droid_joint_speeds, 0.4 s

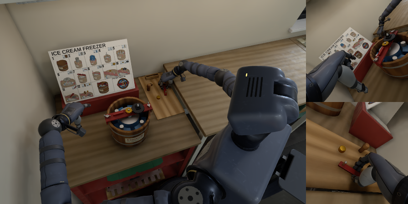R joints 53 46 -68 39 119 -50 -77, 608 -437 24, 1 1 -100, 72 70 1, 18, tips 15 30 124, 23 63 125, 6 63 125, -10 40 66, -21 39 60. L joints 78 50 -79 80 123 -48 -51, 634 178 297, 15 -30 -94, -41 85 -34, 68, tips 15 10 123, 15 -103 124, 6 -43 75, -10 -41 66, -22 -40 59. Torso joints 725. Base. Camera 101 396 1063, 36 -51 -78, -76 -64 6

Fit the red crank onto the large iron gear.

[0.00, -0.01, 0.00, -0.02, 0.00, 0.00, -0.01, 0.99, 0.000, 0.017, -0.004, 0.001, -0.010, -0.004, 0.000, -0.011, -0.004, 0.000, 0.000, -0.003, -0.001, 0.000, -0.003, 0.00, 0.00, 0.00, 0.00, 0.00, 0.00, 0.00, 0.29, 0.000, 0.000, 0.000, 0.000, 0.000, 0.000, 0.000, 0.000, 0.000, 0.000, 0.000, 0.000, 0.000, 0.000, 0.000, 0.000, 0.000, 0.000, 0.000]
